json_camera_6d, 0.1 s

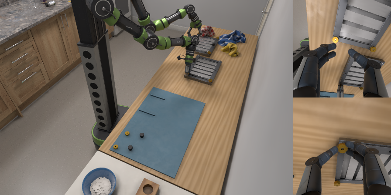R 301 -186 1633, 2 71 70, 26 -68 69, 18, tips 0 -18 145, 12 17 146, -12 16 146. L 394 -502 1831, 0 73 69, 95 21 -22, 30, tips 0 24 145, 12 -23 146, -12 -23 147. Base. Camera 1904, 0 -72 -69
{"right": {"position": [0.301, -0.186, 1.633], "rotation": [-0.966, -0.170, 0.194, 0.258, -0.680, 0.687], "gripper": 0.018, "thumb": [0.000, -0.018, 0.145], "index": [0.012, 0.017, 0.146], "middle": [-0.012, 0.016, 0.146]}, "left": {"position": [0.394, -0.502, 1.831], "rotation": [0.306, -0.656, 0.690, 0.952, 0.209, -0.223], "gripper": 0.030, "thumb": [0.000, 0.024, 0.145], "index": [0.012, -0.023, 0.146], "middle": [-0.012, -0.023, 0.147]}, "base": [0.000, 0.000, 0.000]}

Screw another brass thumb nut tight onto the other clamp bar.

{"right": {"position": [0.301, -0.186, 1.632], "rotation": [-0.917, -0.271, 0.291, 0.398, -0.637, 0.660], "gripper": 0.019, "thumb": [0.000, -0.019, 0.145], "index": [0.012, 0.019, 0.146], "middle": [-0.012, 0.018, 0.146]}, "left": {"position": [0.394, -0.502, 1.831], "rotation": [0.306, -0.654, 0.692, 0.952, 0.210, -0.223], "gripper": 0.030, "thumb": [0.000, 0.023, 0.145], "index": [0.012, -0.022, 0.146], "middle": [-0.012, -0.023, 0.147]}, "base": [0.000, 0.000, 0.000]}
